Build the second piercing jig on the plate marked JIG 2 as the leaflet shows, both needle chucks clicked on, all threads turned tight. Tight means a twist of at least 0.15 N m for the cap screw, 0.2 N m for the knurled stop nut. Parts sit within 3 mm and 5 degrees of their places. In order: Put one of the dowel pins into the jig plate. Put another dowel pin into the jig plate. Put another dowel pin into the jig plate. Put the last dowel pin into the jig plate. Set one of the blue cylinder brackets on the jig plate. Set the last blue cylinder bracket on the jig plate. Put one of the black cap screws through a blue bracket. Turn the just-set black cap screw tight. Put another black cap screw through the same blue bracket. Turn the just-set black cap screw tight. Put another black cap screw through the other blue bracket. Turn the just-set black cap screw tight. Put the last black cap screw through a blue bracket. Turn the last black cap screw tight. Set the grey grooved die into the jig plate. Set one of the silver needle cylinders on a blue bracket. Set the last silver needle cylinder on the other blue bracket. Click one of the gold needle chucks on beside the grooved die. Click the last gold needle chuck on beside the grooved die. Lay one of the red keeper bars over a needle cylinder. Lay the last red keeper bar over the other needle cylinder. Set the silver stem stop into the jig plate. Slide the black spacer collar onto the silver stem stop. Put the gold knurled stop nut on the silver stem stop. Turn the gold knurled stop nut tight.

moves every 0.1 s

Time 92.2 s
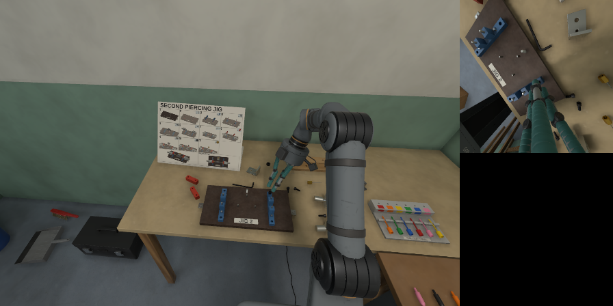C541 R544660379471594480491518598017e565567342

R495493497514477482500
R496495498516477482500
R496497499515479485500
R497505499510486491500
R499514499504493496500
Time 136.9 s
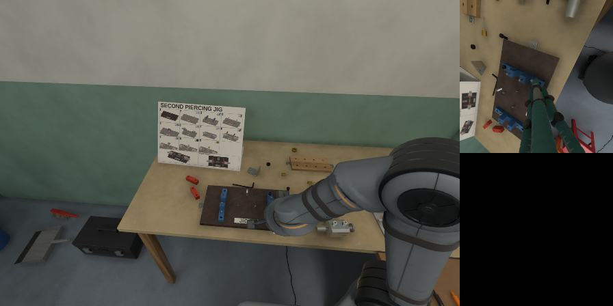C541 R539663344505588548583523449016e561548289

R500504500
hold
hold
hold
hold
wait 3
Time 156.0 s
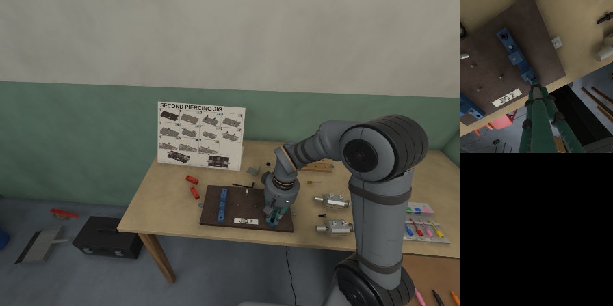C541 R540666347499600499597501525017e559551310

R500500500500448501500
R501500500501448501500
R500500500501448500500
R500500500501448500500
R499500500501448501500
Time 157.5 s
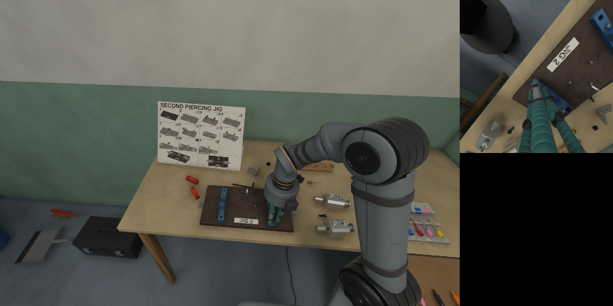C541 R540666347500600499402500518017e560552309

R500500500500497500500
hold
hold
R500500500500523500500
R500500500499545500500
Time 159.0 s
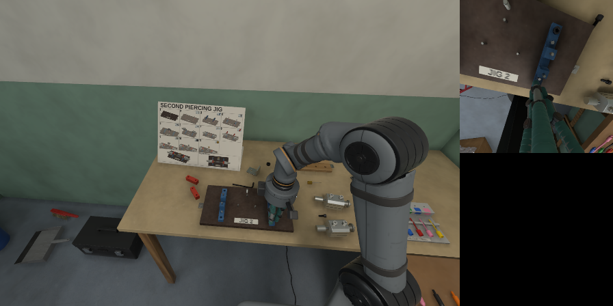C541 R540667347500600499565501576012e559552309

R500500500499553500500
R500500500499552499500
R500500500499552499500
R500500500500552500500
R500500500500553500500
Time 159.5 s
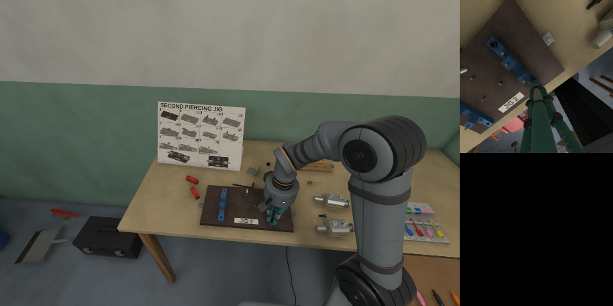C541 R540667347500600499599500486012e559552310

R500500501499553499500e502502499
R500500501499552499500
R500500500500552500500
R500500500500553500500
R500499500500553499500
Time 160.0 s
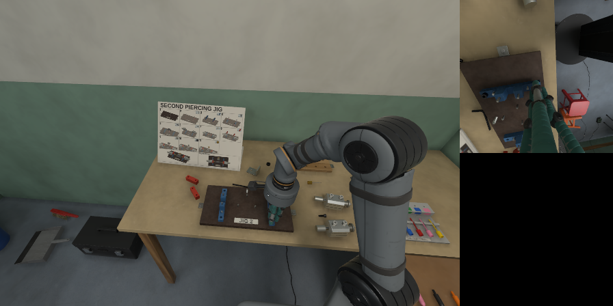C541 R540667347499600498550499413012e559552310

R500499500500552499500
R500499500499552499500
R500499500499553500500
R500499500499553499500
R500499500499552499500
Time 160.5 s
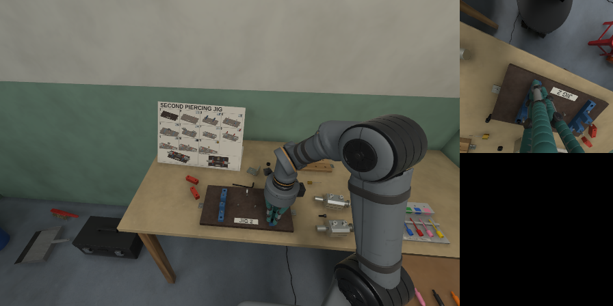C541 R540667347499600499445498416012e558551310

R500499500499549499500
R501499500500532500500
R500499500500512500510
R500499500500504500505
R500500500500499500500
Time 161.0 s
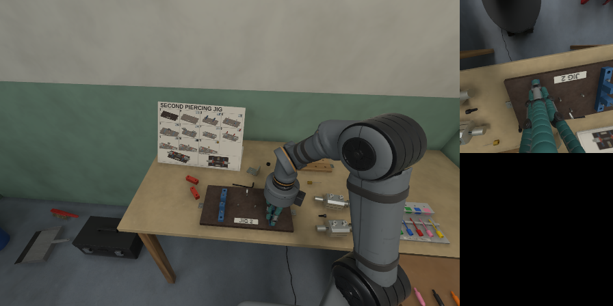C541 R540667347499600499412499452016e558551310

R501500500500481500500
R501500500500462500500
R500500500500453500500
R499500500501451500500
R499499500501451501500
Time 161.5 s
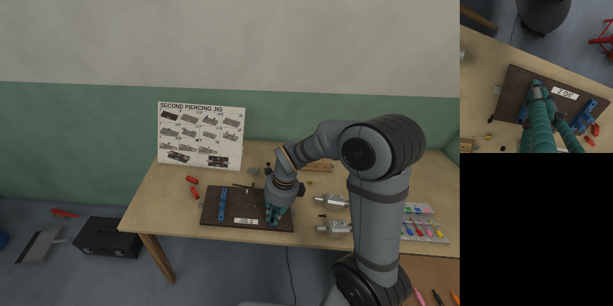C541 R540667347500600499460499409017e558551310

R500499500500452501500
R501499500500452500500
R500500500501452500500
R500501500501451501500
R500501500500451501500
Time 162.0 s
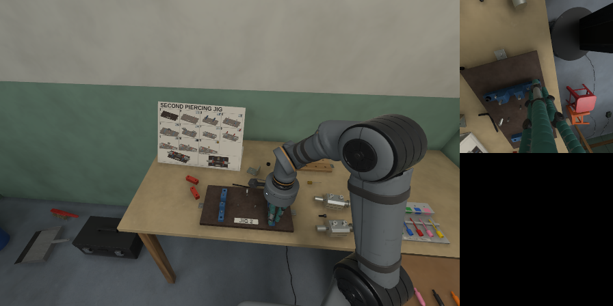C541 R540666347500600499549499413017e559551310

R500501500500451500500
R500502500501450500500
R500502500501450501500
R500502500500453501483
R500501500500470500500
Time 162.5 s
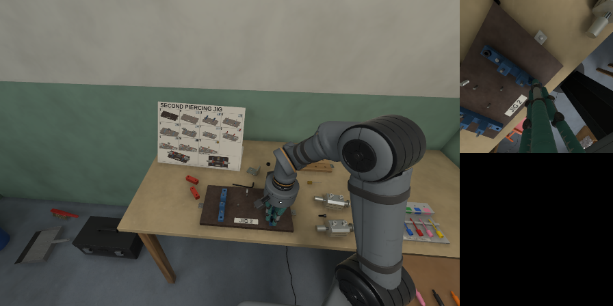C541 R540667347500600499598500479017e558552310

R500500500500488500500
hold
hold
hold
hold
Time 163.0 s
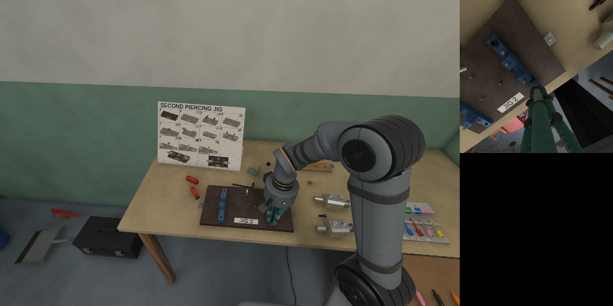C541 R540667347500600499600500498010e559552310

R500500500500522500500e502502499
R500500500500543499500
R500500500499550499500
R500500500499551500500
R500500500500551500500
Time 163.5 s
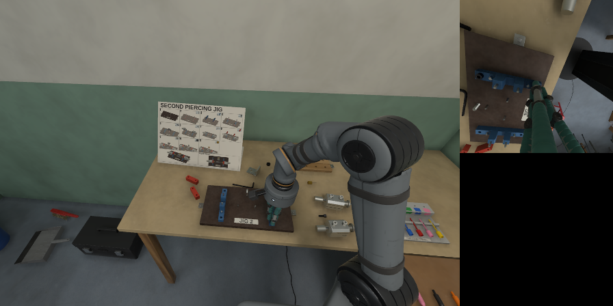C541 R540668347500600498574499433010e559552310

R500499500500547499510
R500499500500530499507
R500500500500508500500
R501501500500481500500
R501501500500460500500
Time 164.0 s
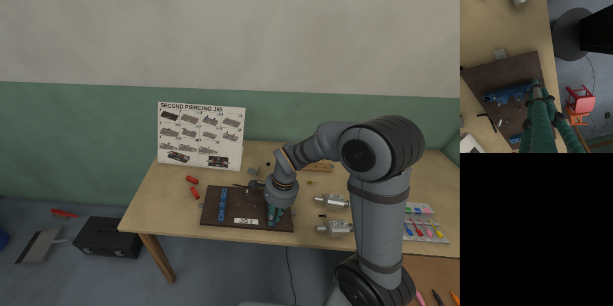C541 R540667347500600499548499412017e558552311

R500500500500451501500
R500500500500449501500
R500500500501449501500
R500500500501452500483
R500500500500469500500
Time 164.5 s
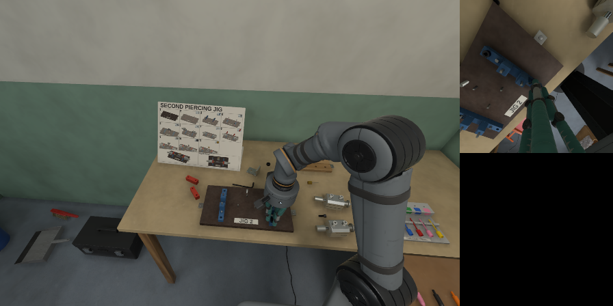C541 R540668347500600499599500487016e559552310

R499500500500492500500
R500500500500519500500
R500500500500540500500
R500500500499550500500e502502499
R500500500499551499500
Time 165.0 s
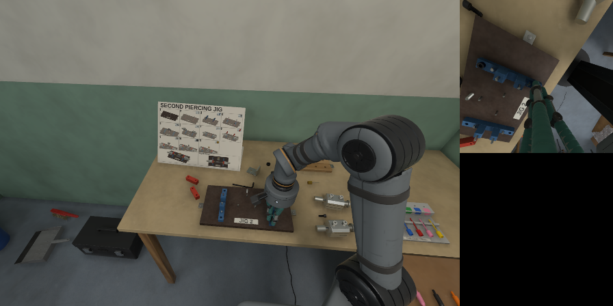C541 R540667347500600499586500449010e559552310

R500499500500551499500
R500499500500548500510
R500499500500530500507
R500500500500508500500
R500501500500481500500
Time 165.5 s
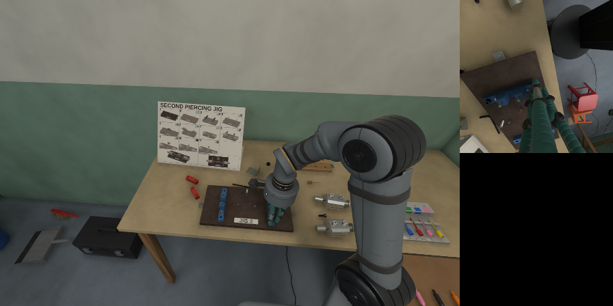C541 R540667347500600499537499407017e558552310

R501500500500460500500
R501500500500451500500
R500500500501449500500
R499500500501449501500
R500500500500453501483
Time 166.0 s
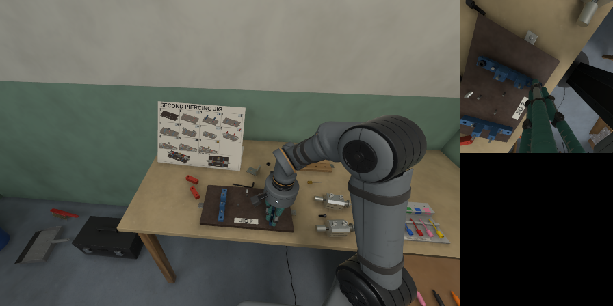C541 R540667347500600499592500461018e559552310

R500500500500469500500
R500500500500491500500
R500500500500519500500
R500500500499541500500
R500500500499549499500
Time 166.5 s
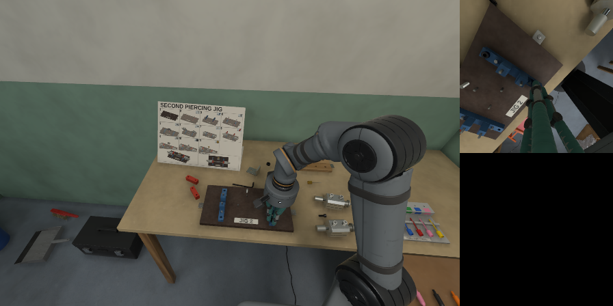C541 R540667347500600499597500475011e559552310

R500500500499551499500
R500500500500551499500e502501498
R500500500500547500510
R500500500500530500507
R500500500500509500500
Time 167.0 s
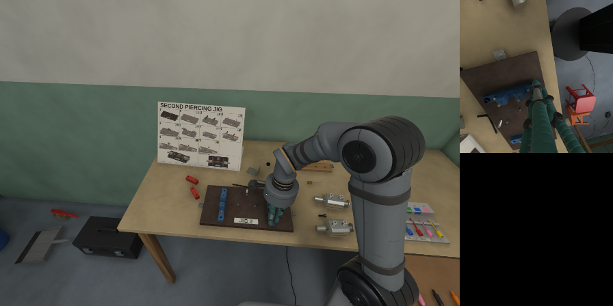C541 R540667347500600499538499408016e559552310

R500500501500481500500
R500500501500460500500
R500500500501451501500
R500500499501449501500
R501500499500449501500
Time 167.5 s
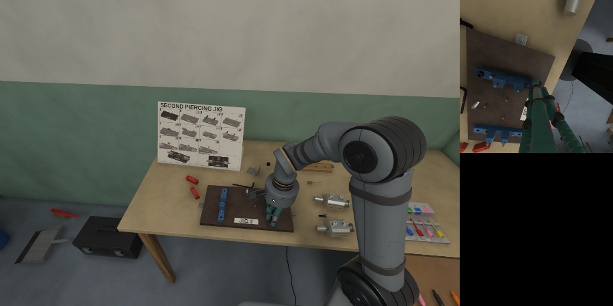C541 R540667347500600499587500452018e559552310

R500500501500452500483
R500500501500470500500
R500500500500491500500
R500500500500518500500
R500500500500541500500
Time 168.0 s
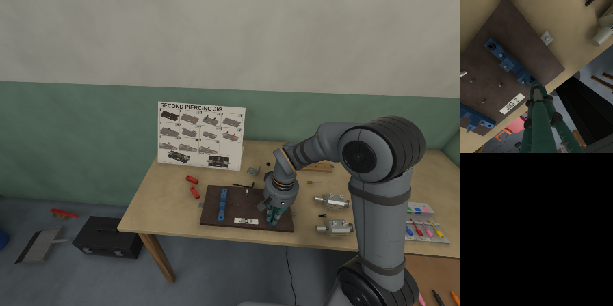C541 R540667347500600499600500492011e559552310

R500500500500550500500
R500500500499551499500
R500500500499551499500
R500500500500547499510
R500500500500530500507
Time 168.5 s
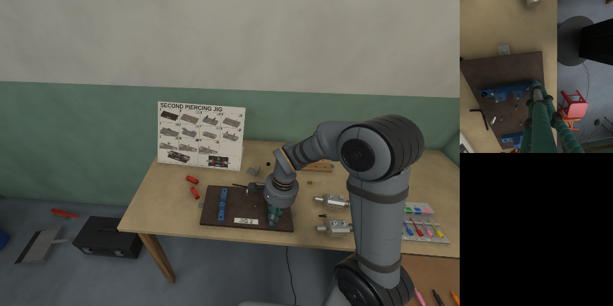C541 R540667347500600499546499411012e558552310

R500500500500509500500
R500500501500482500500
R500500500500459500500
R501500500500450501500
R500500500501449501500
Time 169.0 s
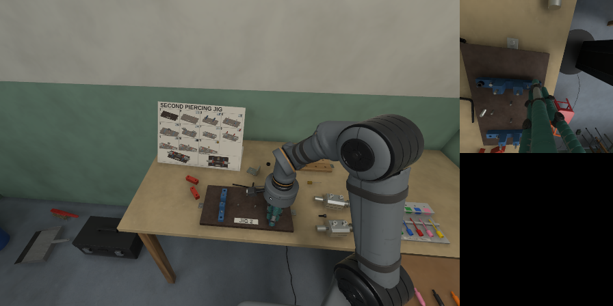C541 R540667347500600498577499436017e558552311

R500500500501449501500
R500500500500453500483
R500500500500470500500
R500500500500491500500
R500500500500518500500e502502499
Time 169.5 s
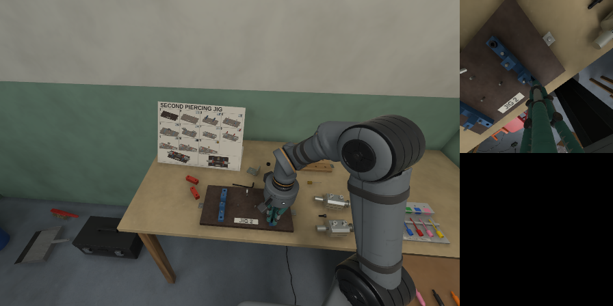C541 R540667347500600499600500495011e558552310

R500500500500541500500
R500500500500550500500
R500500500499551499500
R500500500499551499500
R500500500499547500510
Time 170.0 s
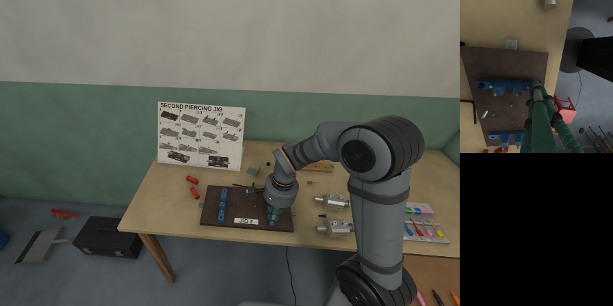C541 R540667347500600499568499426010e558552310

R500500500500530500507
R500500500500509499500
R500500500500481500500
R500500501500459501500
R501500500501451501500
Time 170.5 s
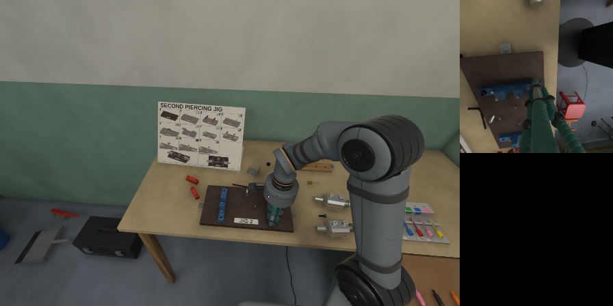C541 R540667347500600498556499417018e559552311

R500500500501450500500
R500500500501449500500
R500500500500452500483
R500500500500469500500
R500500500500488500500
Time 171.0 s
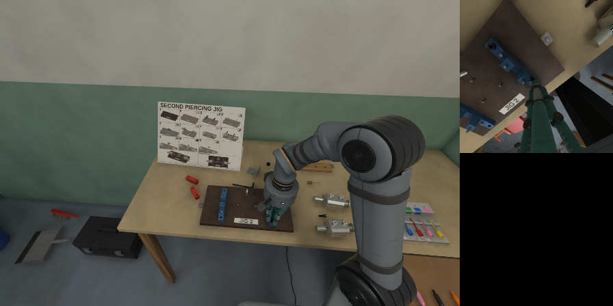C541 R540667347500600499600500495012e558552310

hold
hold
hold
hold
R500500500500521500500
